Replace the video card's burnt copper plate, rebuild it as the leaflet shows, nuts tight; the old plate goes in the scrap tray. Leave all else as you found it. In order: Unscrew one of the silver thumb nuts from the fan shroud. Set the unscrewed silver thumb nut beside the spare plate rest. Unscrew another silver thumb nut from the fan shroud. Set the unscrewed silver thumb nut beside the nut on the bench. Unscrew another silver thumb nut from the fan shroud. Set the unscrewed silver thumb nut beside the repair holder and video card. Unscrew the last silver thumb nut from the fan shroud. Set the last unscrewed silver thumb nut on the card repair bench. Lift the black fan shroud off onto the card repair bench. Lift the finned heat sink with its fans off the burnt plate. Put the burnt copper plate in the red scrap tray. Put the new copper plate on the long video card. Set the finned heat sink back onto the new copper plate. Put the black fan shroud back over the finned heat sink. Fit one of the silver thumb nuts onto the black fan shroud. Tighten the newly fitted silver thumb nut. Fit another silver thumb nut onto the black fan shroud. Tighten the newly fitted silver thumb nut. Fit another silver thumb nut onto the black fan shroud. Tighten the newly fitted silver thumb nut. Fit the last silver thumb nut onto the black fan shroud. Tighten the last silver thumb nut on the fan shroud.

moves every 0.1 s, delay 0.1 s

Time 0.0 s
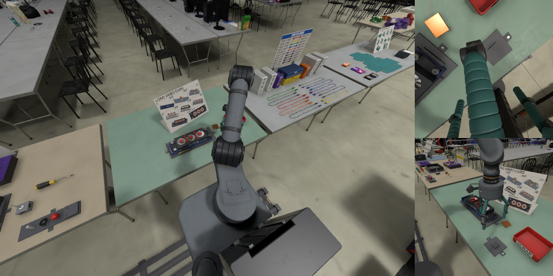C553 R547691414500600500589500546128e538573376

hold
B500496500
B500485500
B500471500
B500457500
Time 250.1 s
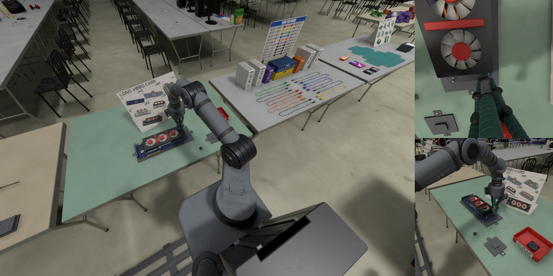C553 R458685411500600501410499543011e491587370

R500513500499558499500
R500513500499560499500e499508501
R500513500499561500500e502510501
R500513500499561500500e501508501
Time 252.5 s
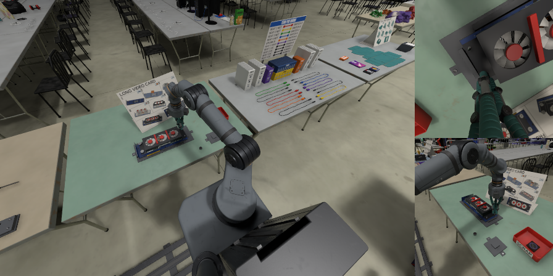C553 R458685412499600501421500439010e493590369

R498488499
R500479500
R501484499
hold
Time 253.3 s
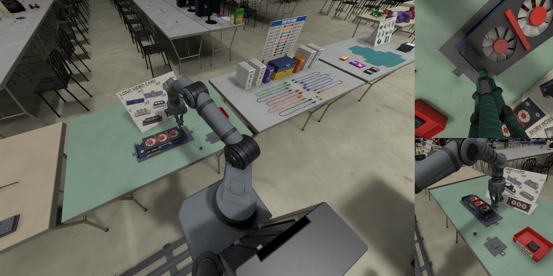C553 R458679410500600500414500449011e494586367

R506487494500489500500
R514487485500477500500
R524491476500466500500
R529495470500458500500
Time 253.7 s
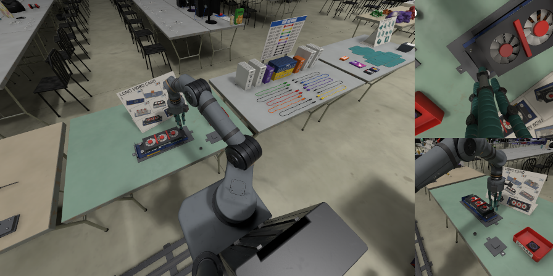C553 R462675407500600500425500434028e497581365

R530498469500453500500
R528500470499451500500
R527500471499451500500
R527500472499451499500e521486481
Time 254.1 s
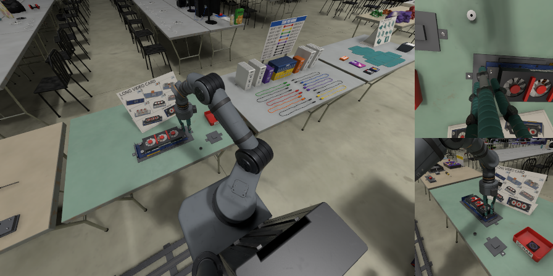C553 R474673395500600501483501401028e508571356

R528500472499450499500
R529501470499450499500
R529504470498451500500
R526511473498456500500
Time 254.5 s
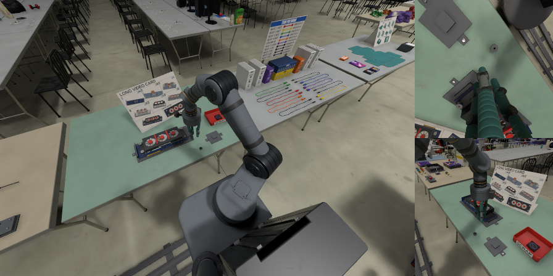C553 R486674382500600502554501416028e517564347

R521518478499463500500
R512520487499475499500
R504518495499487499500
R500511500499495500500
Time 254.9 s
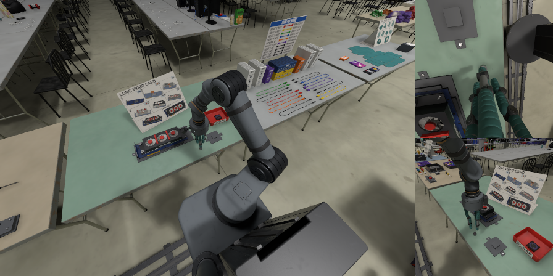C553 R495680373500600501590500457028e521563343

hold
hold
hold
R500505500
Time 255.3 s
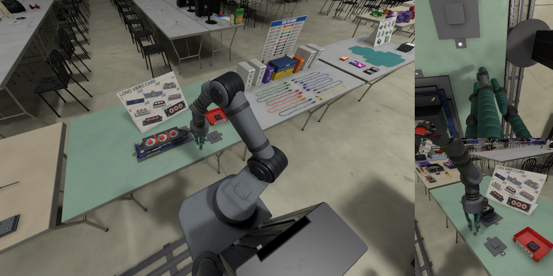C553 R495683373500600500592500461028e520564344

R499511500
R499516500
R500518500
R500516500
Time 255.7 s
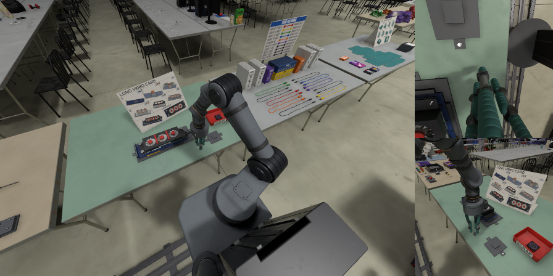C553 R494687373500600500592500461028e519567346

R500513500
R500510500
R500508500
R500504500
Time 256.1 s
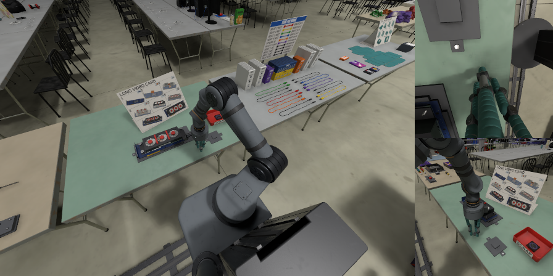C553 R495693372500600500592500461028e517571348

Re501502496
hold
hold
R500500500500500500484
